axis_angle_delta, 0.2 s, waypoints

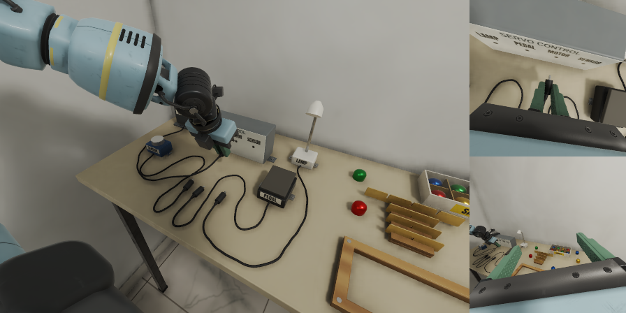R 323 -349 1229, 90 42 -7, 43 -89 18, 110. L 585 322 898, 42 1 -91, 3 -100 1, 13. Base. Head 33 38. Camera 212 46 1242, 66 42 -62, 54 -84 0

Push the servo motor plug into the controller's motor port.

right position: 0.0 0.0 0.0
left position: 2.0 -0.4 0.1; rotation: -0.34 -0.84 -0.43 0.4; gripper: 0.0
base: 0.0 0.0 0.0
head: -0.2 0.0
